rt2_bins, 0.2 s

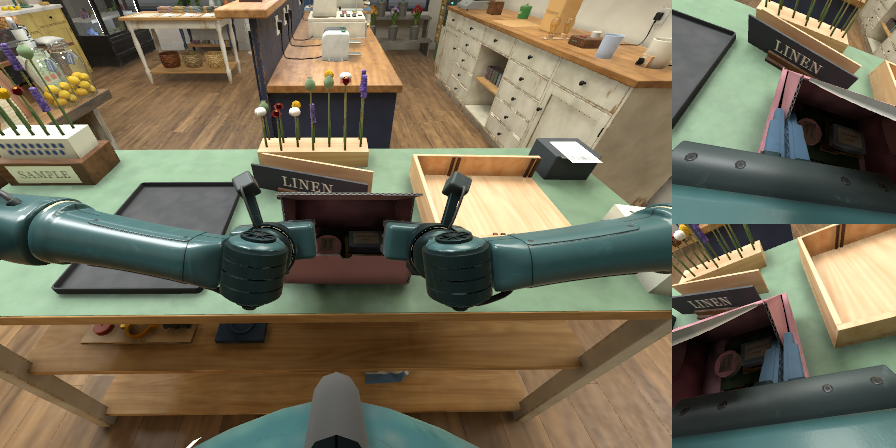R 475 -122 115, 85 0 -52, -5 -100 -7, 2. L 476 85 116, 85 1 -53, 6 -100 7, 2. Base. Head 0 42. Camera 113 0 455, 74 0 -67, 0 -100 0

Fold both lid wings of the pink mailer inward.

0 128 128 128 128 128 127 204 128 129 128 128 128 128 204 128 128 128 128 128
